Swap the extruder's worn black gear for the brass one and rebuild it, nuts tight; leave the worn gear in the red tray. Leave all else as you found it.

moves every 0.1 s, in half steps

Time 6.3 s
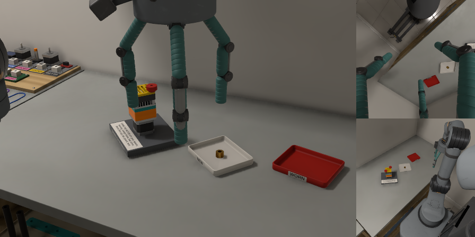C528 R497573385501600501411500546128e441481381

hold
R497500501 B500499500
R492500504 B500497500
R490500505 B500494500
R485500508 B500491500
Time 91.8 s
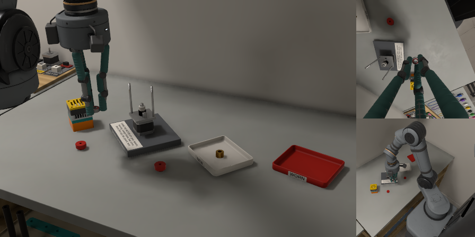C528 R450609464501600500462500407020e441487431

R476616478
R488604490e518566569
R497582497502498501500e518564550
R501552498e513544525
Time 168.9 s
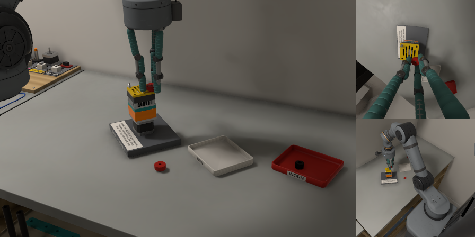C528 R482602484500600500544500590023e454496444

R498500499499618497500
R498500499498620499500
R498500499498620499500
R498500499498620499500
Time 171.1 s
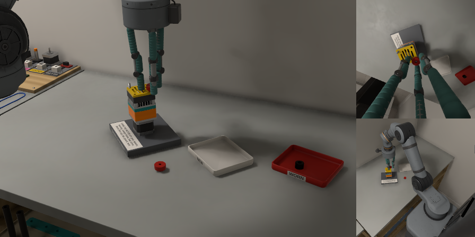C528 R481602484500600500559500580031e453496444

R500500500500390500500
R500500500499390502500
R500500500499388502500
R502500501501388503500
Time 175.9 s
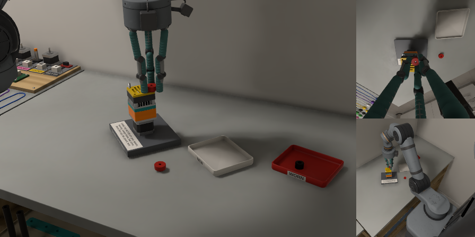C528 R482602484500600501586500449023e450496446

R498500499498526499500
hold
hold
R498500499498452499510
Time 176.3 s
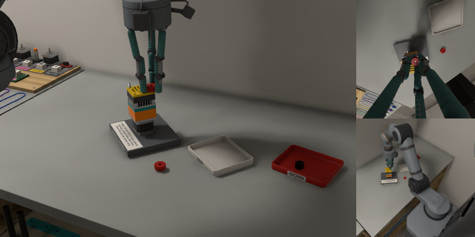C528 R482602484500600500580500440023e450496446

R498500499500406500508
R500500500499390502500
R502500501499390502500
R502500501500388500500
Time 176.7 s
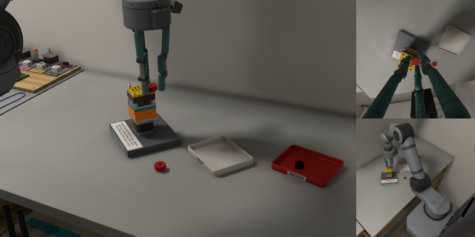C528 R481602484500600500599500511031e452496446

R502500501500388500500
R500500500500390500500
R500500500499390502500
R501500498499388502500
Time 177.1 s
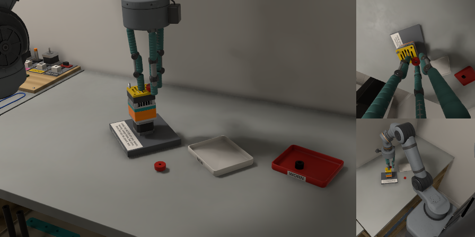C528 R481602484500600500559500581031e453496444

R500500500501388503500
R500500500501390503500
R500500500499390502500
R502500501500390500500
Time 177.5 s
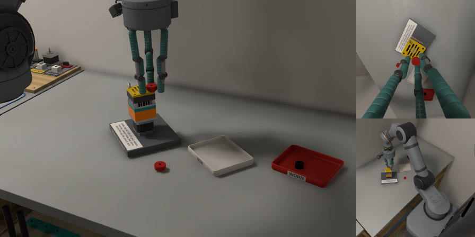C528 R481602484500600500479500598031e454496443

R502500501502390501500
R500500500499388502500
R500500500499388502500
R500500500499390502500
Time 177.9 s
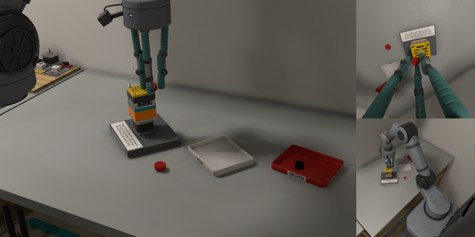C528 R481602484500600500413500550031e456496442

R500500500499390502500
R500500500499388502500
R500500500500388500500
R500500500500390500500
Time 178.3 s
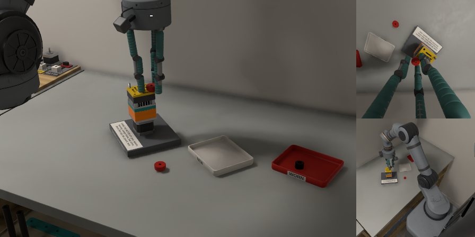C528 R481602484500600500405500469031e457497441

R500500500499390502500
R500500500499390502500
R500500500499388502500
R500500500499388502500
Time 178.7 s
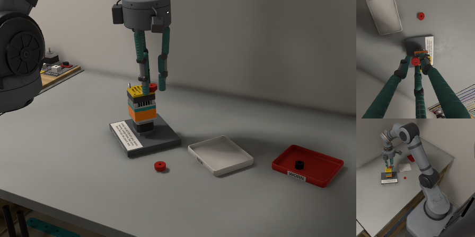C528 R481602484500600500458500409031e458498440

R500500500499396502500
R500500500500436500500
R500500500500486500484
R500500500500544500500
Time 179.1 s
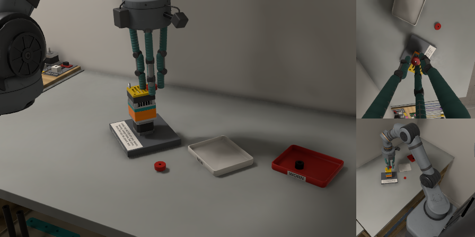C528 R481602484500600500505500400031e458498439

R500500500500590500500
R500500500501610498500e501500498
R500500500501614498500
R500500500501614498500
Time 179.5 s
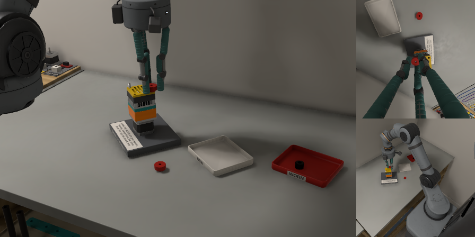C528 R481602484500600500436500423024e458498440

R500500500500612500500
R500500500500612500500
R500500500501614498500
R500500500501614498500
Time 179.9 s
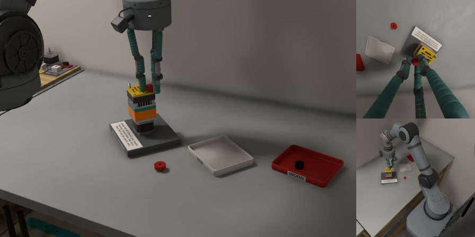C528 R481602484500600500400500498023e457497441

R500500500501614498500
R500500500501614498500
R500500500501612498500
R500500500501612498500
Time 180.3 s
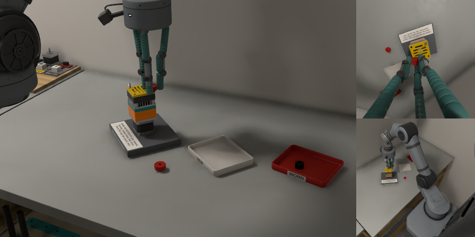C528 R481602484499600500432499573023e456496442

R500500500499614497500
R500500500499614497500
R500500500499614497500
R500500500499616497500
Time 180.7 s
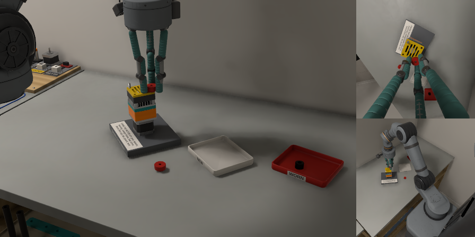C528 R482602484499600500510500600023e455496443

R498500499499616497500
R498500499499616497500
R498500499499608497500
R498500499498570499500
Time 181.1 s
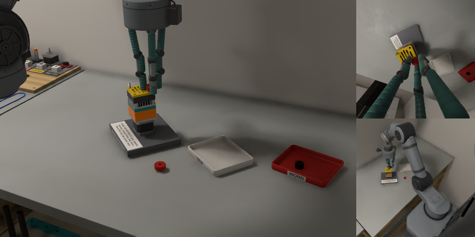C528 R482602484500600500579500561023e453496444

R498500499500530500500
hold
hold
R498500499500544500500
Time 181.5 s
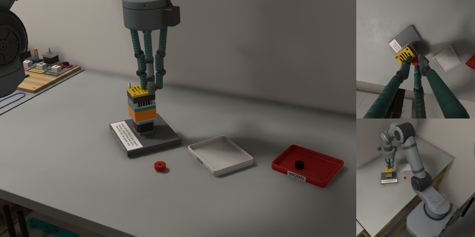C528 R482602484500600500586500551024e452495445

R498500499500588500500
R498500499498606499500
R498500499498600499500
R498500499500566500500
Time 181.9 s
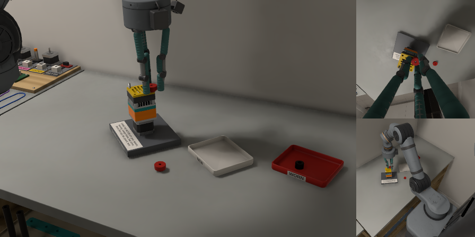C528 R482602484500600500599500486024e451496446

R498500499500526500500
hold
R498500499500500500490
hold
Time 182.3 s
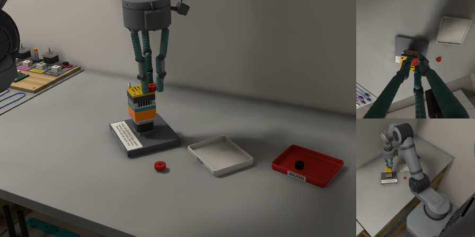C528 R482602484500600500597500474023e450496446

hold
R498500499499456502510
R498500499499412502508
R500500500500392500500
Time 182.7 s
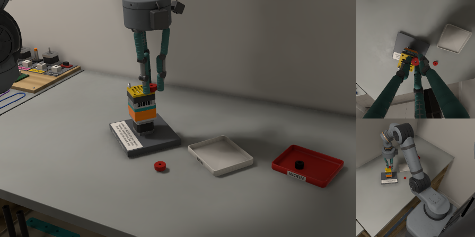C528 R482602484500600500600500504027e451496446

R497500501500390500500
R500500500500392500500
R502500501499392502500
R503500499499392502500e516502488
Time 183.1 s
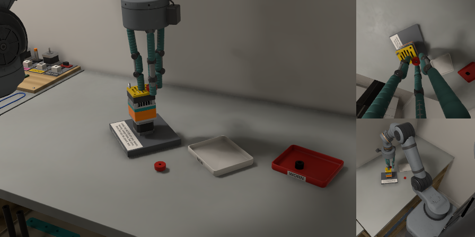C528 R481602484500600500565500576031e452496445

R502500501499394502500
R500500500501394503500
R500500500501394503500
R500500500500394500500
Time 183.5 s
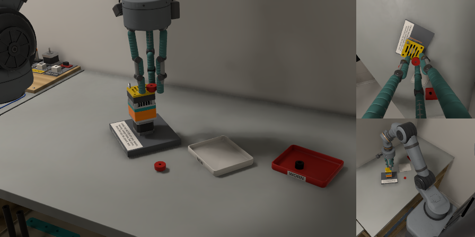C528 R481602484500600500491500600031e455496443

R502500501500402500500
R500500500499438502500
R500500500499486502484
R500500500500542500500
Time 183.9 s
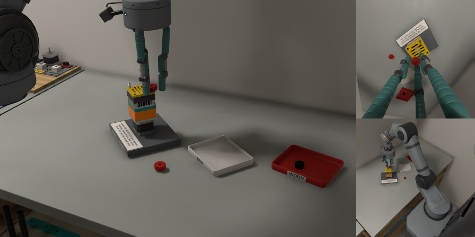C528 R481602484500600500448500586031e456496442

R500500500500584500500
R500500500501602498500
R500500500501608498500
R500500500501608498500
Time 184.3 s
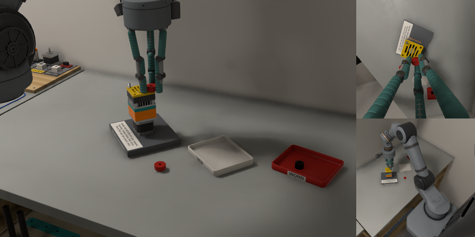C528 R481602484500600500515500599024e454496443

R500500500500608500500
R498500499500608500500
R498500499500604500500
R498500499498566499500
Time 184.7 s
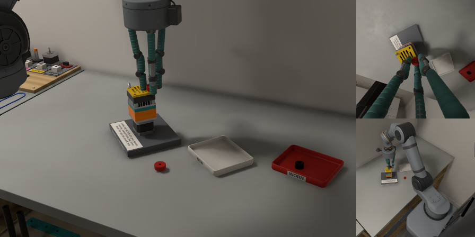C528 R482602484500600500580500560024e453495444

hold
R500500500500508500500
hold
hold
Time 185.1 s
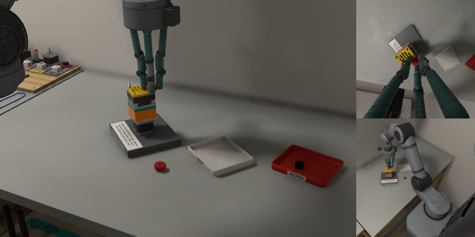C528 R482602484500600500586500552024e453496445

R498500499500546500500
R498500499500588500500
R498500499500606500500
R498500499500606500500
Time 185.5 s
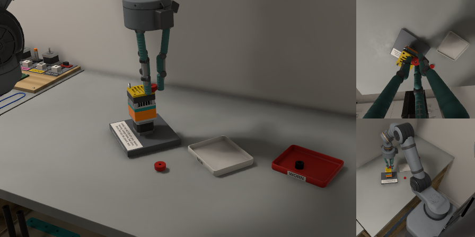C528 R482602484500600500600500504024e452496445

R498500499498608499500
R498500499498602499500
R498500499500562500500
R498500499500526500500
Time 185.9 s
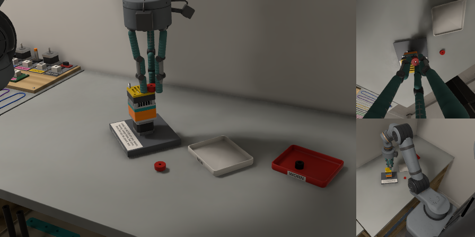C528 R482602484500600500583500444024e450496446

hold
hold
R498500499500502500510
hold
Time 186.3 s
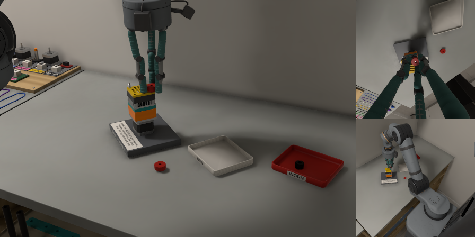C528 R482602484500600500581500441025e450496447

hold
hold
R502496501
R502484501
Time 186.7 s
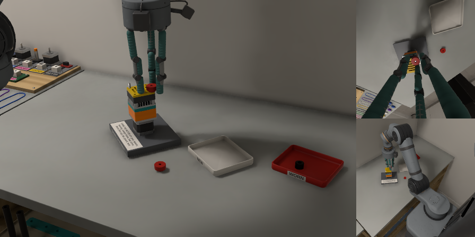C528 R481602484500600500581500441034e450496447

R501470498500498500500
R500462492500482500500
R504462480500462500500
R508474461500434500500e506478460
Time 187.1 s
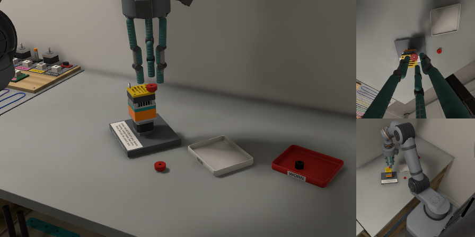C528 R482595482500600500588500453034e448493443

R510488442499410502500
R510502434499398502500
R509512438499394502500
R506524441499394502500
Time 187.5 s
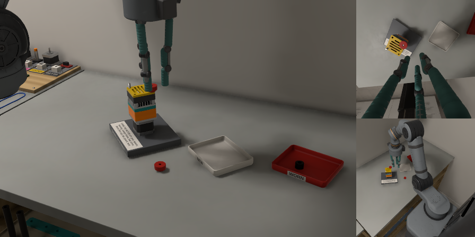C528 R484595469500600500597500523034e450488433

R507532444499394502500
R508538448500394500500
R506546454500394500500
R503552463499394502500
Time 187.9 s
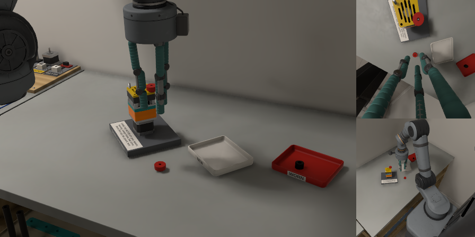C528 R485603457501600500551500586034e455488427

R503556470499394502500
R503560476499394502500
R504562480501394503500
R502562488502402501500
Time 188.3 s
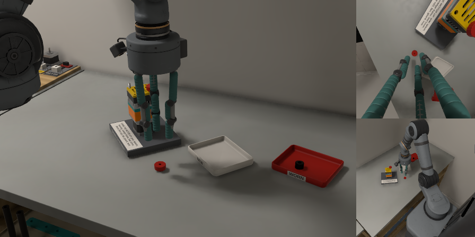C528 R486614452500600499484501599034e464493429

R500562492502414501500
R499550496500442500500
R501538498500470500500
R500522500
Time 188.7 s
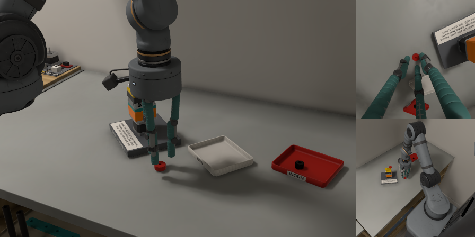C528 R486627451500600500434500575034e470500433

R500510500
hold
R500502500
hold
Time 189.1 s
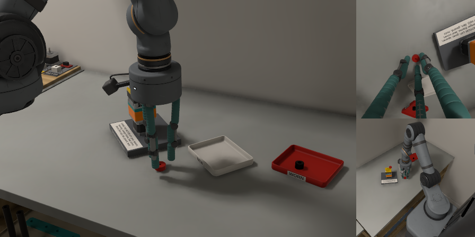C528 R486629451500600500434500575034e471501434

hold
R500506500
R497512501
R497518501
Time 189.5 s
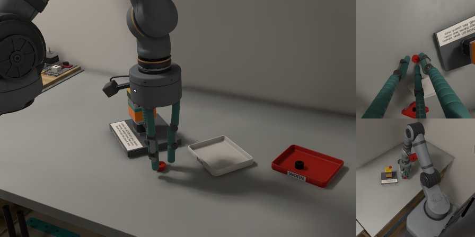C528 R486630451500600500434500575034e471502435

R500518500
R500516500
R500510500
hold
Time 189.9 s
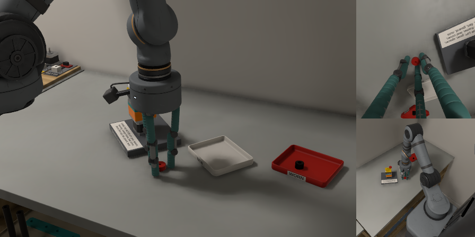C528 R486634451500600500434500575034e473504437

hold
R500500500500500500481
hold
hold
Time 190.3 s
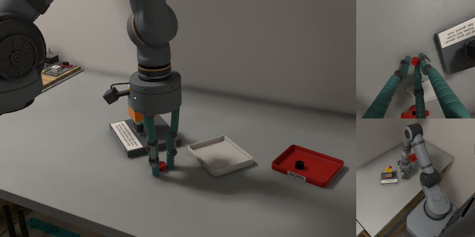C528 R486634451500600500434500575027e473504437

hold
hold
hold
hold
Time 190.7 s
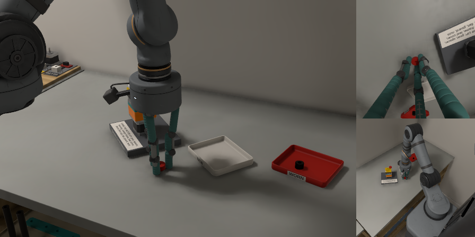C528 R486634451500600500434500575023e473504437

hold
hold
hold
R500484500500492500500
R500464500500480500500
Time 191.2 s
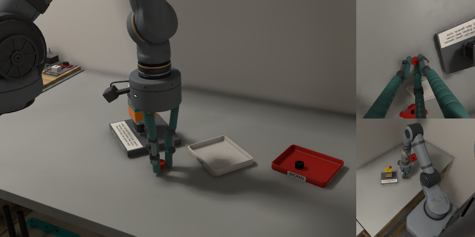C528 R486631451500600500431500572023e472503436

R500438500500450500500
R499420502500420500500
R497412510499402502500
R492412518499392502500
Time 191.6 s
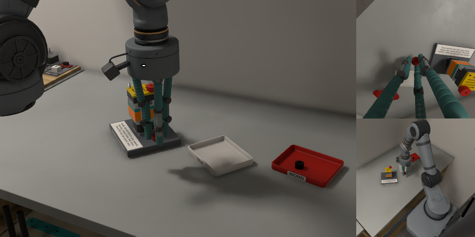C528 R485614452500600501402500519023e464493427

R488416532499390502500
R482420543499390502500
R477428554497388501500
R472438563500388500500
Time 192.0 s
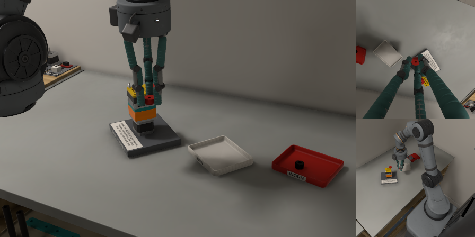C528 R481597462500600500420500440023e456488423

R470448570500388500500
R466456575499388502500
R464466581499390502500
R464476583500390500500
